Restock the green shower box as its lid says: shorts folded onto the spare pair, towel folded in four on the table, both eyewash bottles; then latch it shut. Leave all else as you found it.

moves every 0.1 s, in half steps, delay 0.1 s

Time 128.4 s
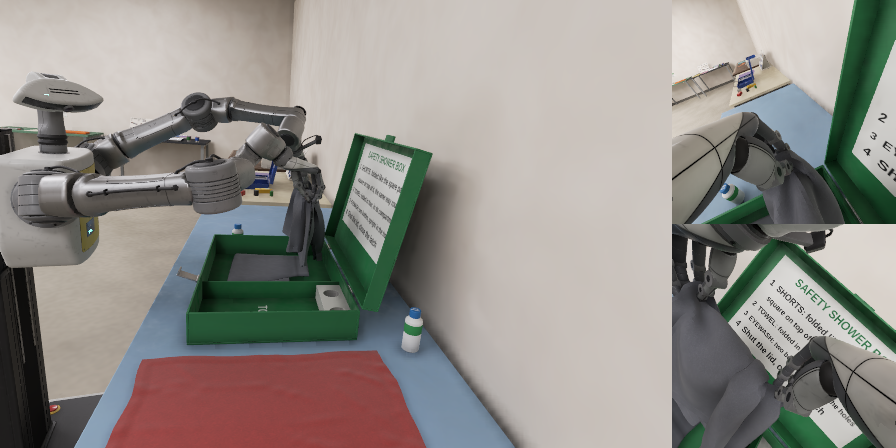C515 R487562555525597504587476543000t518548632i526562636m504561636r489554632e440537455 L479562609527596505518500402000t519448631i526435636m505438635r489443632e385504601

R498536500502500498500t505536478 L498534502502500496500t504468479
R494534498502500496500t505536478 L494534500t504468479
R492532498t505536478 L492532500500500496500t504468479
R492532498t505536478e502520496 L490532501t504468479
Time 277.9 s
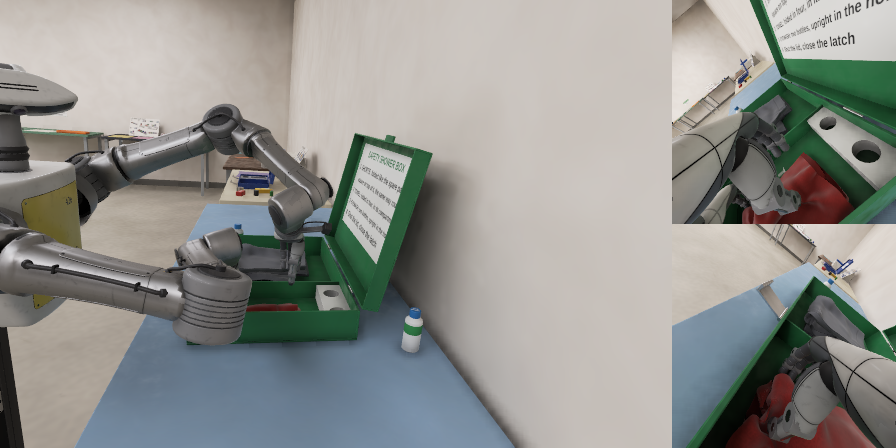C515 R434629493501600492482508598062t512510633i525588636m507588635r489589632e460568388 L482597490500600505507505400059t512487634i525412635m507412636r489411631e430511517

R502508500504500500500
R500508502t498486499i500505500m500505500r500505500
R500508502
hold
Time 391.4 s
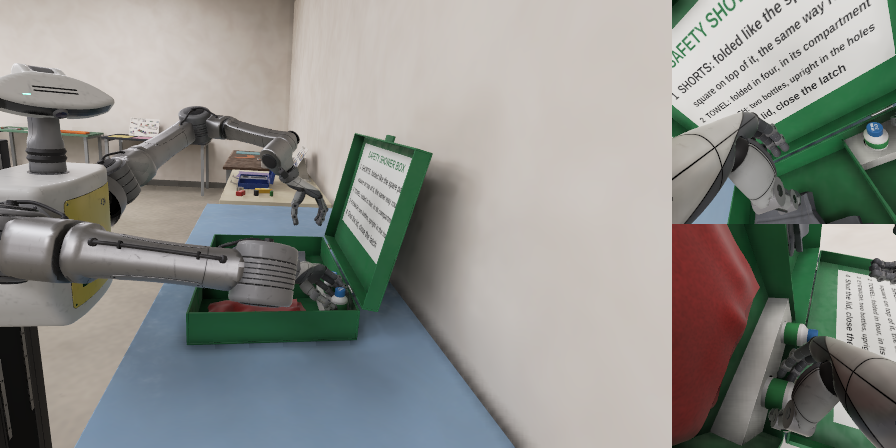C515 R511617495578557475530500595046t514520633i527582635m507582635r488575631e477560400 L485580559500600500406500465059t512487634i525412635m507411635r489411631e385513591

Rt500499500m499500500
Rt500498500i499502500m500502500r500505500
Rt499497501i499504500m500503500r500505500
hold
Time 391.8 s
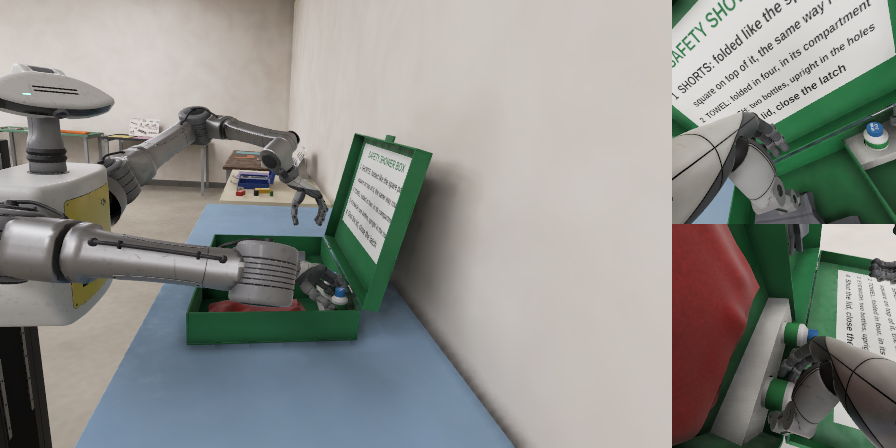C515 R511617495578557475530500595051t513517634i526584636m506584635r489585632e477560400 L485580559500600500406500465059t512487634i525412635m507411635r489411631e385513591

Rt500498500i500502500m500502500
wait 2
R498496498
R496490498e500492506
R496482498e500482504
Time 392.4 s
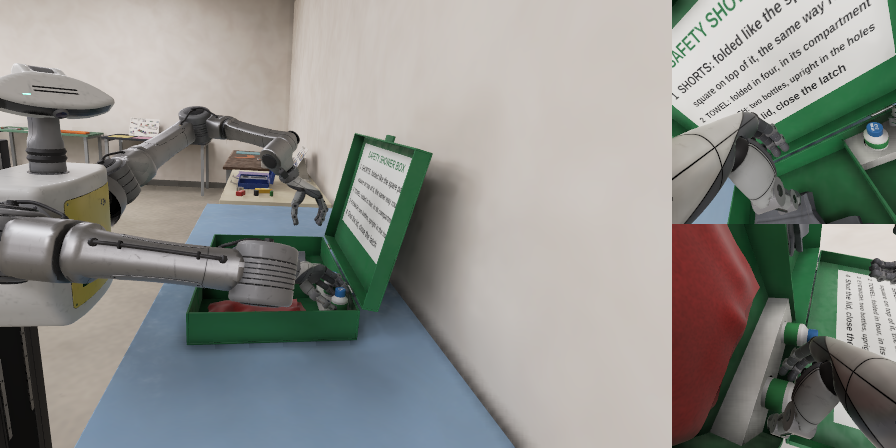C515 R511617495578557475530500595058t513514634i525588636m507588635r489588632e477560400 L485580559500600500406500465059t512487634i525412635m507411635r489411631e385513591

R496474498
R494466498i500501500m500501500
R492462498
R492460498t500499500r500501500
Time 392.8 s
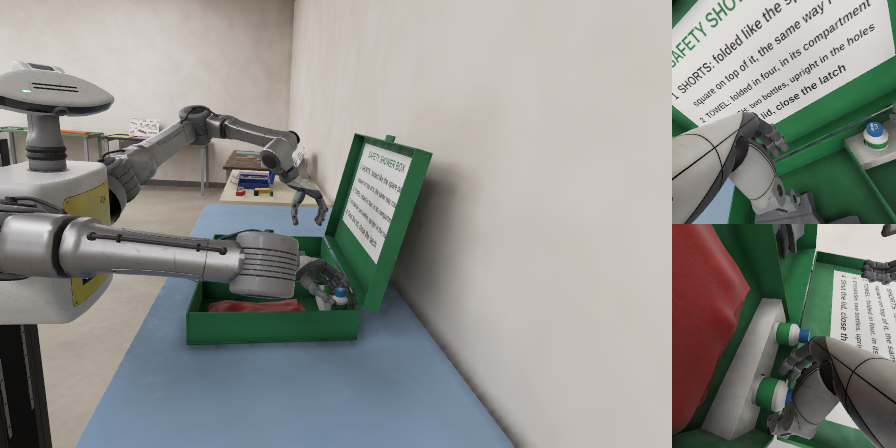C515 R510612495578557475530500595058t513514634i525588636m507588635r489588632e477556400 L485580559500600500406500465059t512487634i525412635m507411635r489411631e385513591

R492462498
R490464497
R490466495
R488468493m500501500e500478496
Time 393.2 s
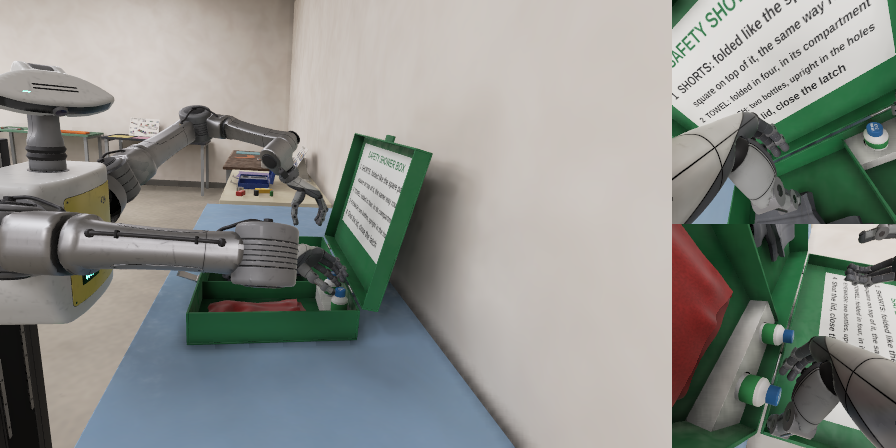C515 R509605495578557475530500595059t512513634i525588636m507588635r489589632e477552399 L485580559500600500406500465059t512487634i525412635m507411635r489411631e385513591

R485468491e500474494
R483468487
R481464485
R479468483t500499500i500501500r500501500
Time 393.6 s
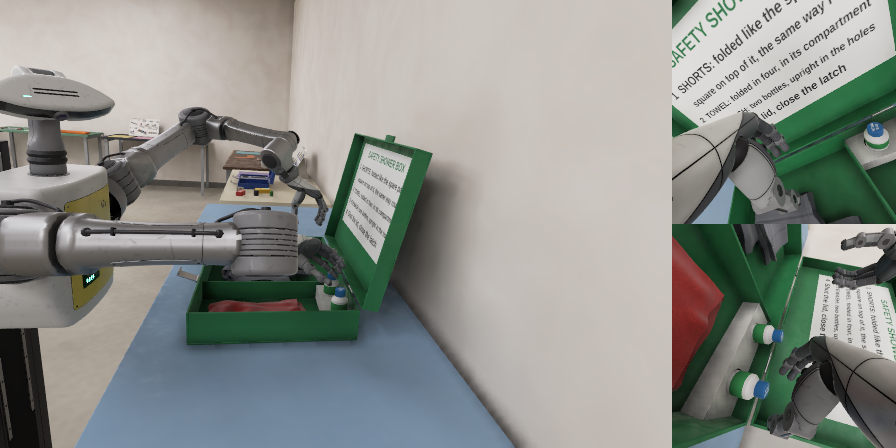C515 R506598494578557476530500595060t512513634i525588636m507589635r489589631e477546398 L485580559501600500406500465059t512487634i525412635m507411635r489411631e385514591

R477468481
R475468479
R475468479
R479474483
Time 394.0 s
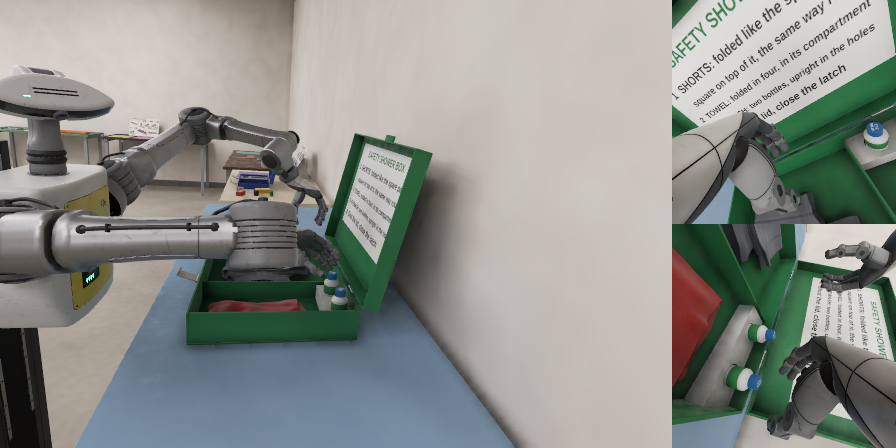C515 R501591490578557476530500595061t512512634i525589636m507589635r489590631e477542395 L485580559500600500406500465059t512487634i525412635m507411635r489411631e385514591

hold
hold
hold
R498498498
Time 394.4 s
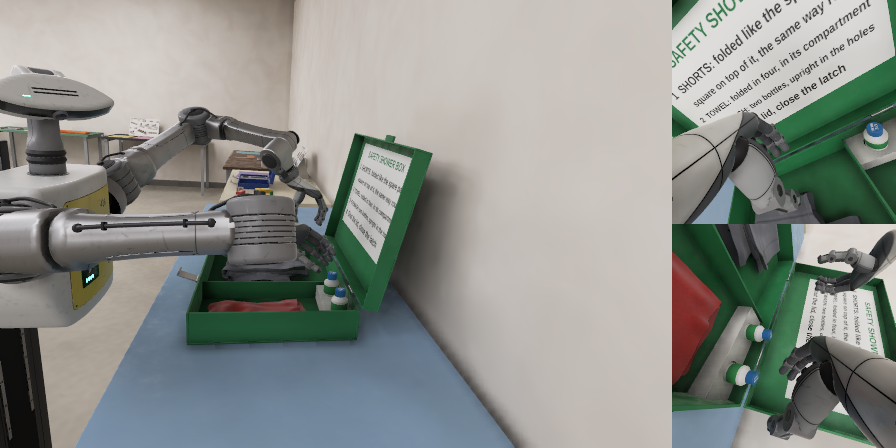C515 R499588488578557475530500595061t512512634i525589636m507589635r489590631e476540393 L485580559500600500406500465059t512487634i525412635m507411635r489411631e385514591

R498496496e500494502 L498496498e506496500
R498488496e500488502 L498488498e506490500
R498480498e500482502 L498480496e506482500
R498472498e500476502 L498470496e506474500
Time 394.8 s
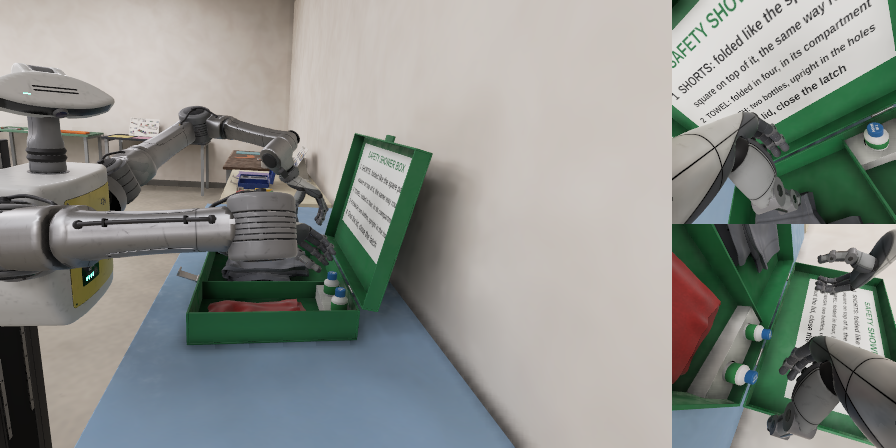C515 R499587488578557475530500595061t512512634i525589636m507589635r489590631e476538393 L485579559500600500406500465059t512487634i525412635m507411635r489411631e385513591

R498462498e500466502 L498460498e506464498
R498454496e500460500 L498452498e506460498
R498446496e500454500 L498446498e504458498
R498448498e500456500 L498448498e506458498
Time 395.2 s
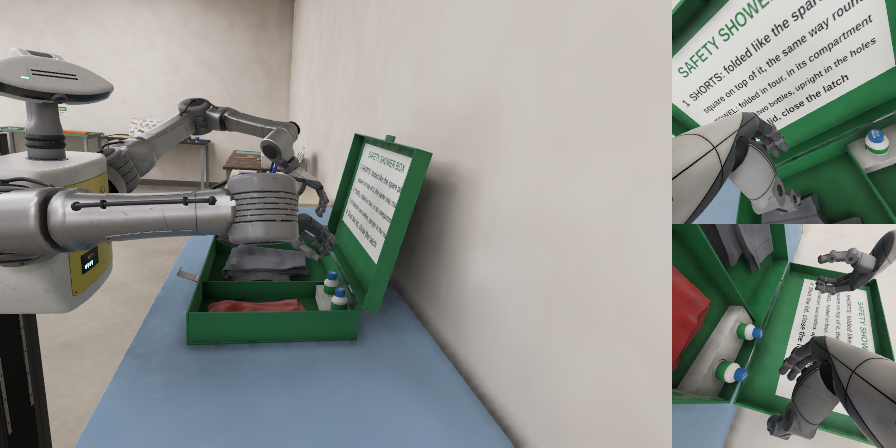C515 R499580488578557475530500595061t512512634i525589636m507589635r489590631e476531393 L485572559501600500406500465059t512487634i525412635m507411635r489411631e385506591

R498454498e500460502 L498454496e506460500
R498456498e500460502 L500454496e506458500
R498456498e500458500 L500454498e506458498
R498460498e500464502 L498460496e506462498
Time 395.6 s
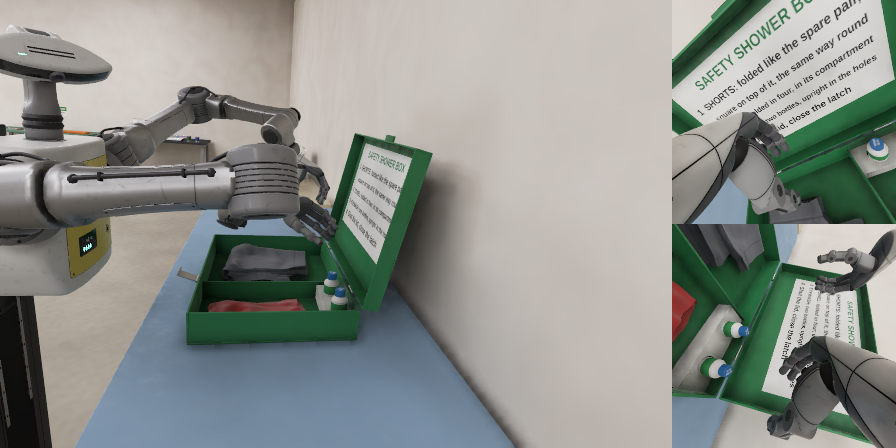C515 R499569488578557475530500595061t512512634i525589636m507589635r489590631e476521393 L485561559500600500406500465059t512487634i525412635m507411635r489411631e385496591

R498464496e500468500 L498464496e506464500
R498460496e500464500 L498458498e506462500
R498458498e500462500 L498456498e506460500
R498454498e500460502 L498456496e506460500
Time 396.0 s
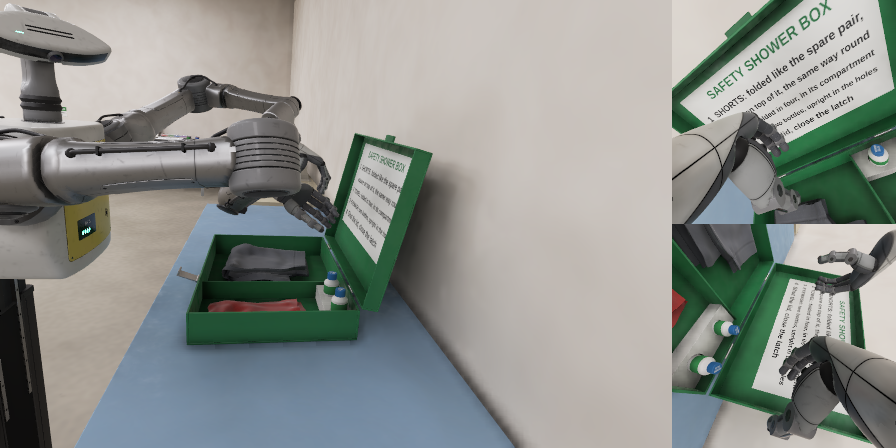C515 R499561488578557475530500595061t512512634i525589636m507589635r489590631e476513393 L485553559500600500406500465059t512487634i525412635m507411635r489411631e385488591

R498456498e500460500 L498458496e506460500
R498456496e500460500 L498456498e506460498
R498458496e500464500 L498456498e506462498
R498460498e500464500 L498458496e506462500
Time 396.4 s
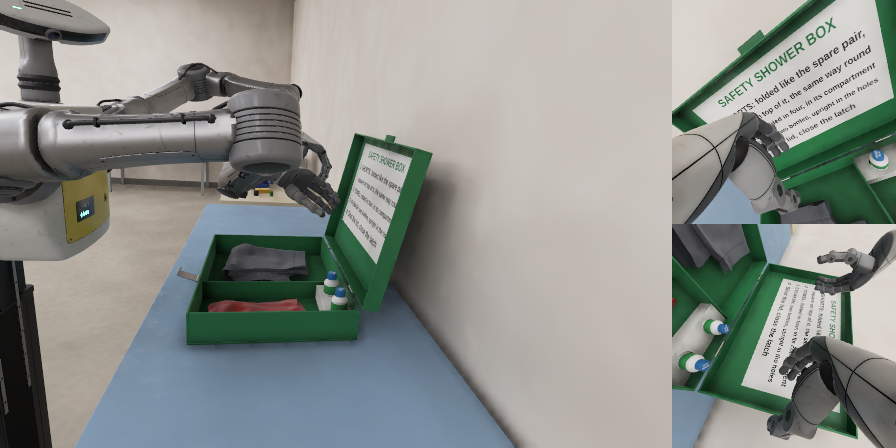C515 R499552488578557475530500595061t512512634i525589636m507589635r489590631e476504393 L485544559500600500406500465059t512487634i525412635m507411635r489411631e385479591

R498460498e500462502 L498458496e506460500
R498458498e500462502 L498458498e506460500
R498458496e500462500 L498458498e506460500
R498456496e500460500 L498456496e506458498
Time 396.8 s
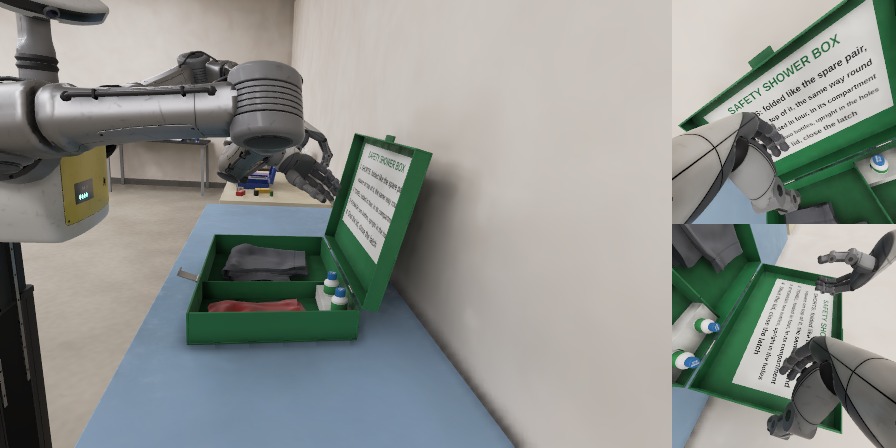C515 R499543488578557475530500595061t512512634i525589636m507589635r489590631e476495393 L485536559500600500406500465059t512487634i525412635m507411635r489411631e385470591

R498458496e500462500 L498458496e506460498
R498460498e500464502 L498458496e506464500
R498460498e500464502 L498458498e506462500
R498458498e500462500 L498458498e506460500
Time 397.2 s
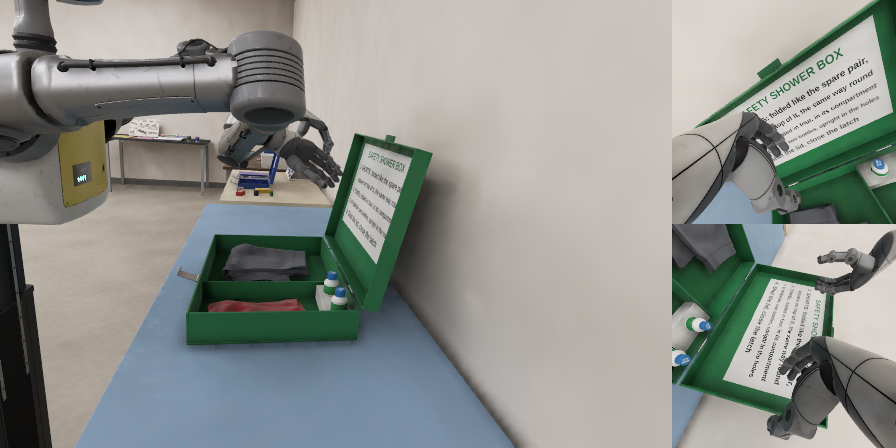C515 R499535488578557475530500595061t512512634i525589636m507589635r489590631e476486393 L485527559500600500406500465059t512487634i525412635m507411635r489411631e385462591

R498460496e500464500 L498460496e508460500
R498468496e502468502 L498468496e510460499
R498478496e502478502 L498478496e508472500
R498488498 L498488496e506490500
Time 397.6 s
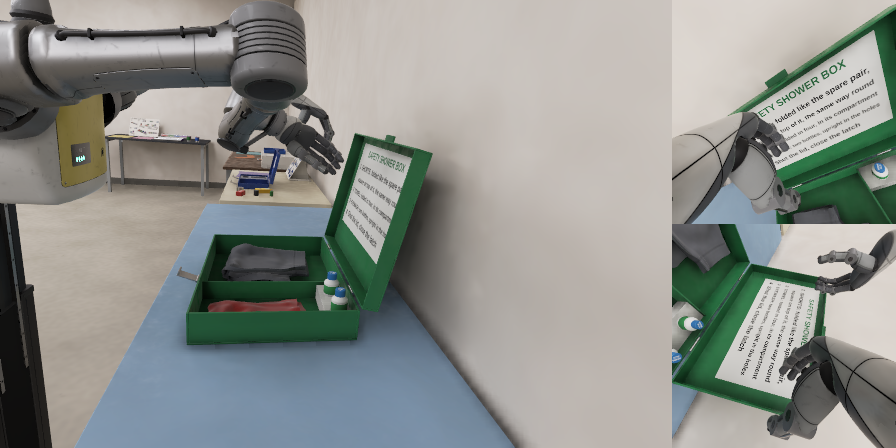C515 R499527488578557475530500595061t512512634i525589636m507589635r489590631e476478393 L485519559500600500406500465059t512487634i525412635m507411635r489411631e385453591

L498494498e506500498
hold
hold
hold
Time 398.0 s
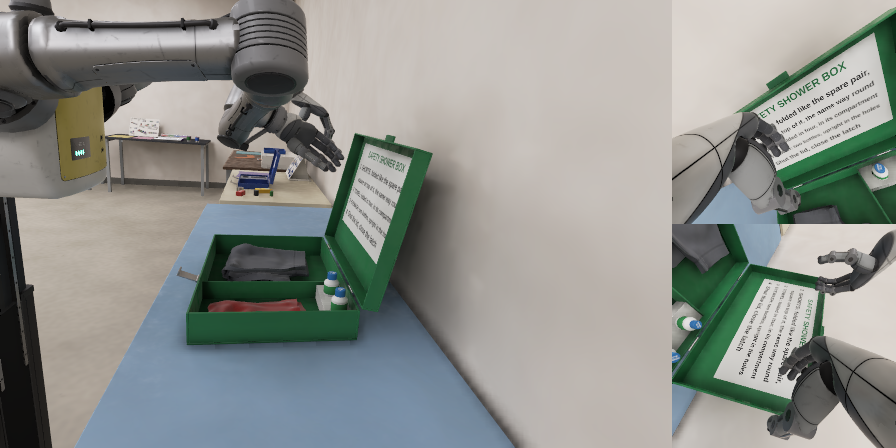C515 R499526488578557475530500595061t512512634i525589636m507589635r489590631e476477394 L485518559500600500406500465059t512487634i525412635m507411635r489411631e385451591

R498496496
B500502500
B500509500
B501518500
B502527500
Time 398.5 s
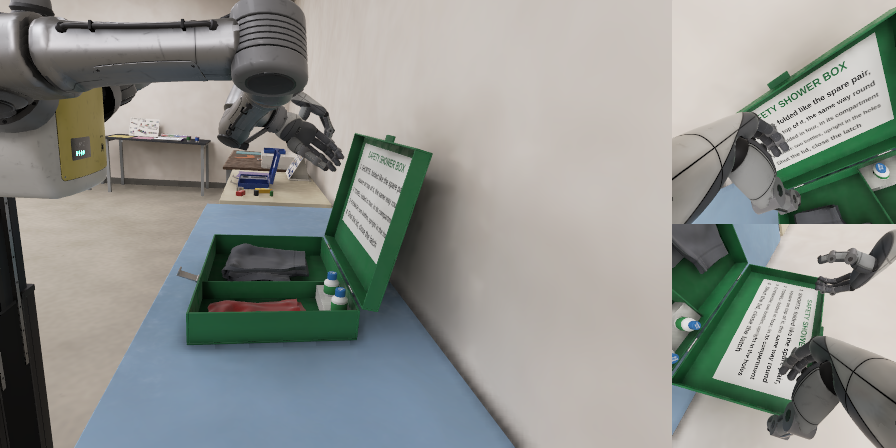C515 R499526490578557476530500595061t512512634i525589636m507589635r489590631e476477395 L485518561500600500406501465059t512487634i525412635m507411635r489411631e385451593

B502535500
B502542500
B502548501
B503554501
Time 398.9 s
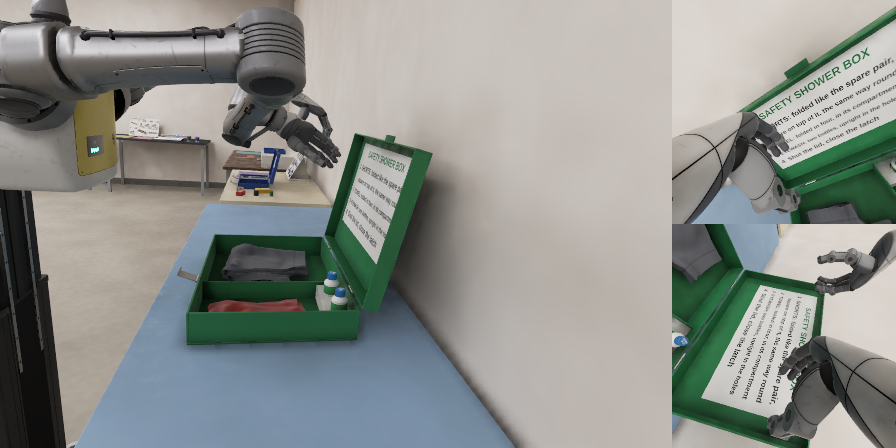C515 R497526506578557475530500595061t512512634i525589636m507589635r489590631e474477409 L483518577500600500406500465059t512487634i525412635m507411635r489411631e383451607

B503558500
B503560500
L498498498 B503561501
B504561501
